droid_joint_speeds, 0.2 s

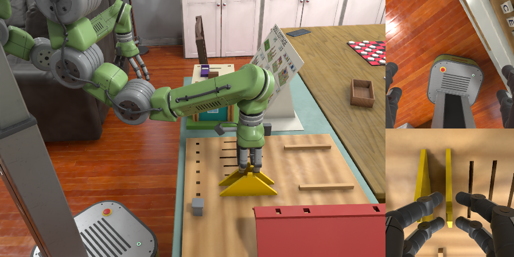R joints 56 -9 50 68 125 141 24, 312 -541 90, 0 0 -100, 71 71 0, 15, tips 19 -16 147, 18 16 147, -18 15 146, -18 -15 146. L joints -13 -35 73 76 119 149 -128, 400 123 128, 0 0 -100, 17 -98 0, 126, tips 18 74 147, 18 -74 147, -18 -74 147, -18 74 147. Torso joints 706. Base. Camera -244 -920 679, 56 60 -57, 71 -70 -4

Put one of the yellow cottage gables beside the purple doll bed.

[0.00, 0.00, -0.07, 0.03, 0.05, -0.07, 0.06, 0.88, 0.000, 0.000, 0.000, 0.000, 0.000, 0.000, 0.000, 0.000, 0.000, 0.000, 0.000, 0.000, 0.00, 0.00, 0.00, 0.00, 0.00, 0.00, 0.00, 0.00, 0.000, 0.000, 0.000, 0.000, 0.000, 0.000, 0.000, 0.000, 0.000, 0.000, 0.000, 0.000, 0.000, 0.000, 0.000, 0.00]
